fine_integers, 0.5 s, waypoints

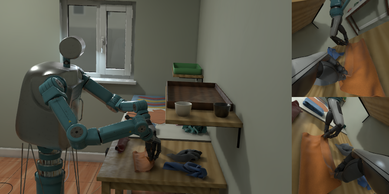R 597 -271 61, 2 3 -100, 68 73 4, 0, tips 14 36 125, 20 48 125, 4 48 125. L 574 -106 64, 4 -6 -100, -63 77 -7, 0, tips 14 -41 125, 26 -47 125, 4 -51 127. Base. Camera 613 -1930 710, -4 98 -21, 100 4 4
59689,-27091,6147,11403,29155,623,0,1421,3602,12499,2027,4777,12474,437,4789,12487,57351,-10571,6419,-10457,29375,-1036,0,1382,-4128,12494,2625,-4705,12469,443,-5065,12666,0,0,0

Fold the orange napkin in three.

61067,-26927,4583,11436,29185,592,8,1781,6028,11557,1930,3294,11820,467,4191,12131,58700,-10467,4855,-10395,29342,-1013,0,1742,-6376,11599,1965,-3584,11929,455,-4187,12218,-2,46,-2
